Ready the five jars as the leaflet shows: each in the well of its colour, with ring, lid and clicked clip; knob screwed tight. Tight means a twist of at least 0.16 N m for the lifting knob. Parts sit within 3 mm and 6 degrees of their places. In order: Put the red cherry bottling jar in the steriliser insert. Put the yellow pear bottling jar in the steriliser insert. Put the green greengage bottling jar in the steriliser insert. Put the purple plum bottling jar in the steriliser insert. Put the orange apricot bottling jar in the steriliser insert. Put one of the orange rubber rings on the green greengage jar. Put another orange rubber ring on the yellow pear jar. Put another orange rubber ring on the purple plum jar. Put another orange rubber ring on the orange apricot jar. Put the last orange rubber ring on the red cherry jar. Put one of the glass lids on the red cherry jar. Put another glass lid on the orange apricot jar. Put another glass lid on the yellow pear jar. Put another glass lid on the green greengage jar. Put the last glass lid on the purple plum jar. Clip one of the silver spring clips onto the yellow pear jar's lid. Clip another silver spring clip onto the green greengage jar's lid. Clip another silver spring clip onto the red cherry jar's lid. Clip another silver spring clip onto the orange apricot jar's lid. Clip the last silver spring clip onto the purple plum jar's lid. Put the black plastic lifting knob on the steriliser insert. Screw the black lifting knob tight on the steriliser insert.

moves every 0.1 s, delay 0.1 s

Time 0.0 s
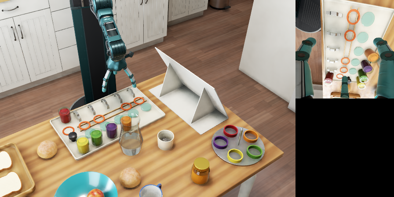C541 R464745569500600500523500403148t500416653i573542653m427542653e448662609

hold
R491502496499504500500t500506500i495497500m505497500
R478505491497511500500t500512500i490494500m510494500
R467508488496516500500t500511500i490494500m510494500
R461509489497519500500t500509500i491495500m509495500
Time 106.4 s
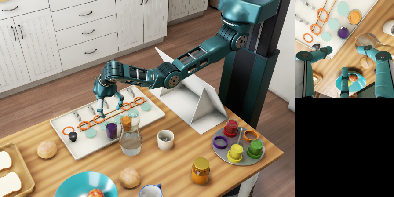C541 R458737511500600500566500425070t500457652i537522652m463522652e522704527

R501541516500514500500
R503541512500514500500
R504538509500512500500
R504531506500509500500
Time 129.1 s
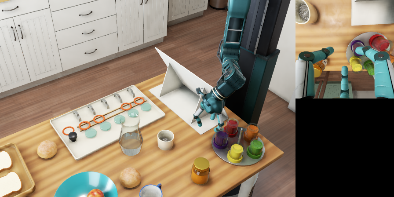C541 R568749503501600500600499507062t500461653i534520652m466520652e594703568

R459502517500519501500
R460501522500519501500
R462502526500519501500
R463503530500519501500
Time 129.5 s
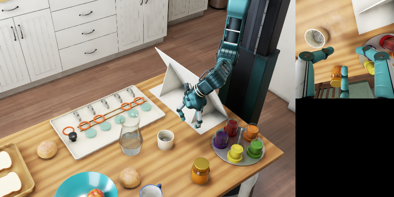C541 R550750509501600500598499479062t500461653i534520652m466520652e592703566

R462502531501519501500
R462502531501519501500
R462502532501519501500
R462502533500519501500
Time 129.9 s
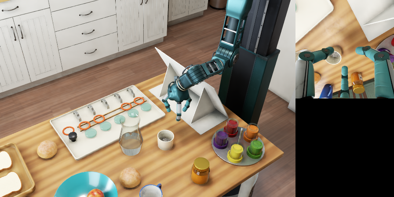C541 R532751523501600500586499450062t500461653i534520652m466520652e590703564

R462502533500518501500
R462502533501518501500
R463502534501519501500
R463504536501519500500
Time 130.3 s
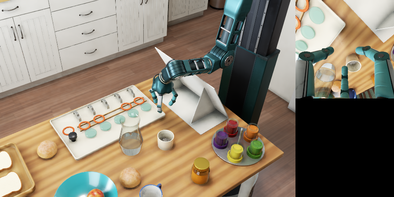C541 R516752537500600499569499428062t500461653i534520652m466520652e584702561

R464507537501519500500
R466512538501518501500
R470517540501517501500
R475521542501516501500
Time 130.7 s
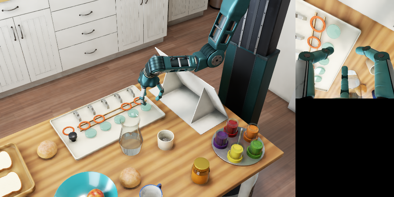C541 R500756553501600500547499412062t500461653i534520652m466520652e572700560

R479524543500515501500
R483527542500514501500
R487526539501512500500
R492521532501509500500
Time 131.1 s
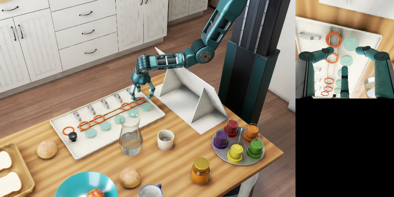C541 R492765569500600499529499404062t500461653i534520652m466520652e562697563

R495515523501506501500
R498508512
hold
R501500500500500500500
